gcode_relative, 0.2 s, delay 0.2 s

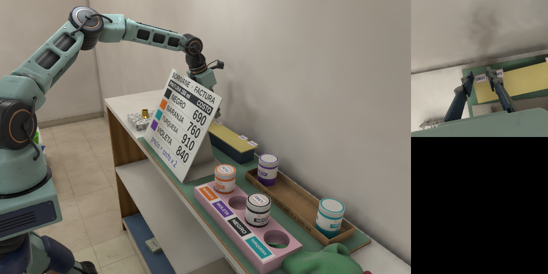R 719 230 91, 35 1 -94, 5 -100 0, 37. Base. Camera 69 -786 597, 46 76 -46, 86 -51 1

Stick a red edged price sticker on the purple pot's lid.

G91 G1 X1.0 Y1.1 Z-2.1
